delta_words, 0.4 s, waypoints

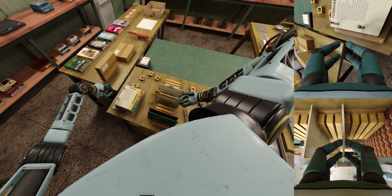R 225 607 330, -66 71 25, -36 -1 -93, 0, tips 18 -6 130, 19 10 130, -19 8 130, -19 -7 131. L -275 589 401, 33 80 51, -14 57 -81, 11, tips 19 13 131, 19 -14 131, -19 -14 131, -19 14 131. Base. Head -30 60. Camera 738, 0 87 50, 100 0 0

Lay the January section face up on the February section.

R right 10 up 10 near 3t500527480i500460468m500461467r500539467 L right 0 open 1t500500500i500500500m500500500r500500500 B500500500
